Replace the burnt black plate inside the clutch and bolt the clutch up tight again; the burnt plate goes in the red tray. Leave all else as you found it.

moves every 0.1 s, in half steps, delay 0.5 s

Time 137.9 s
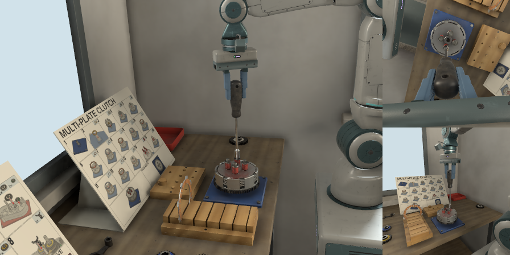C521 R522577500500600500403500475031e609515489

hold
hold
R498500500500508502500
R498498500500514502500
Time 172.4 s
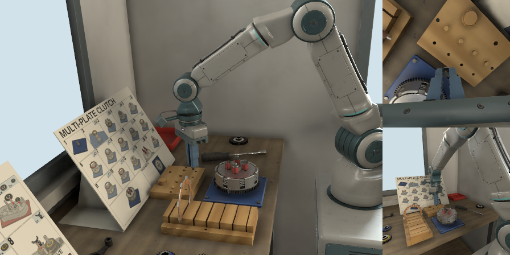C521 R489626498500600500460500592009e564526483

R500500500500500500500
R500498500
hold
R502500496
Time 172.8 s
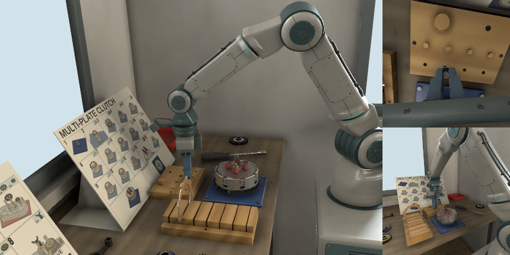C521 R486634499500600500503500600009e558530480

R502502496
R500506496
R500508498
R500510500
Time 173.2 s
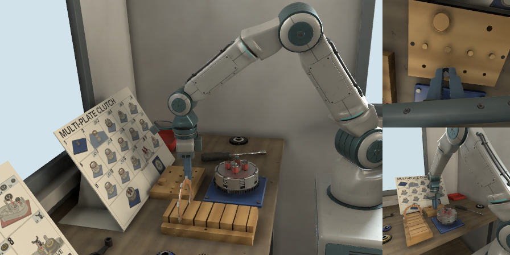C521 R486635499500600500503500600009e557530480

R500510502
R500512502
R500510500
hold
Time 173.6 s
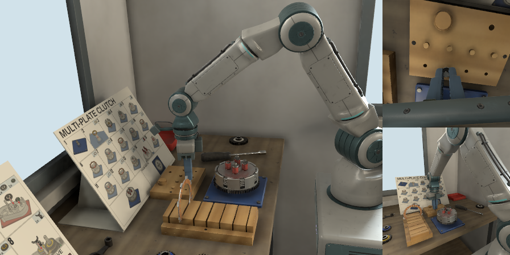C521 R486636498500600500503500600009e557530479

R502502500
hold
R500500500
R500500500500500500510
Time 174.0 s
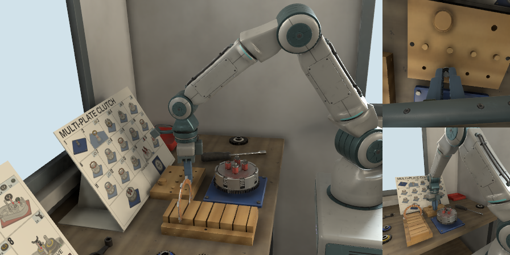C521 R486638498500600500503500600009e556531479

R500500500500500500509
hold
hold
hold
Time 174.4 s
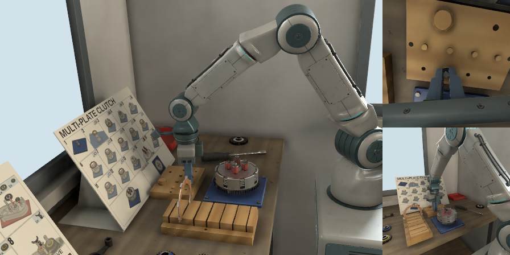C521 R486639498500600500503500600009e556531479

hold
R502480500500522500500
R508460498500548500500
R524454492500576500500
R542458488502598500500e548476472
R554462484502610500500
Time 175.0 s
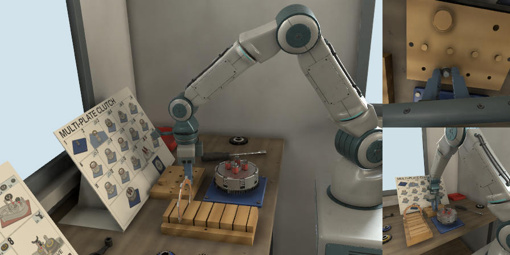C521 R486639498500600500503500600018e556531479

R560464480500614500500
R560466482500614500500
R560466484500614500500
R560466482500612500500
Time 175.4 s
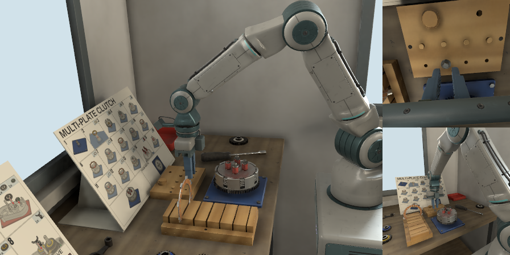C521 R488632497500600500536500593018e560528477

R560468484502610500500
R554472484502604500500
R550476486500600500500
R538490490500590500500
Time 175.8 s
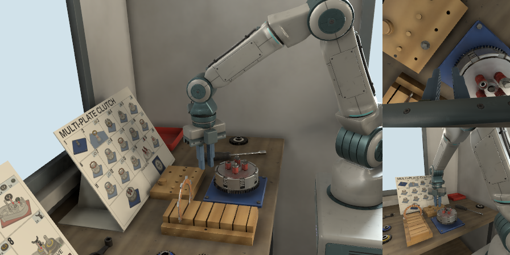C521 R501625494500600500593500537018e574522474

R524508494500578500500
R510514494500552500500
R502506498500524500500
hold
